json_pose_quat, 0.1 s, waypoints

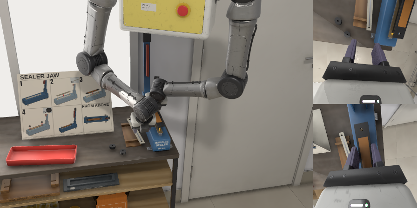R 244 108 130, 51 27 -81, 47 -88 0, 33. L 22 101 150, 48 25 -84, 47 -88 0, 42. Base. Camera -1198 -265 979, 85 21 -49, 26 -97 3
{"right": {"position": [0.244, 0.108, 0.130], "rotation": [0.074, -0.924, -0.231, -0.295], "gripper": 0.033}, "left": {"position": [0.022, 0.101, 0.150], "rotation": [0.068, -0.931, -0.230, -0.276], "gripper": 0.042}, "base": [0.000, 0.000, 0.000]}

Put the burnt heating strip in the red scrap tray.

{"right": {"position": [0.249, 0.094, 0.142], "rotation": [0.073, -0.925, -0.227, -0.296], "gripper": 0.025}, "left": {"position": [0.030, 0.101, 0.150]}}
